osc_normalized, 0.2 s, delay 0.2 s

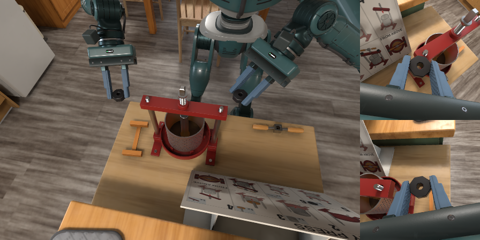R 509 -303 1042, 71 18 -68, 25 -97 1, 34. L 485 12 1070, 50 -53 -68, -72 -69 0, 34. Base. Camera 806 -60 1472, -49 -13 -86, -19 98 -4

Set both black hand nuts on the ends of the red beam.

[-0.061, 0.158, 0.052, 0.009, -0.003, -0.006, 1.00, 0.000, 0.000, 0.000, 0.000, 0.000, 0.000, 1.00, 0.000, 0.000, 0.000]
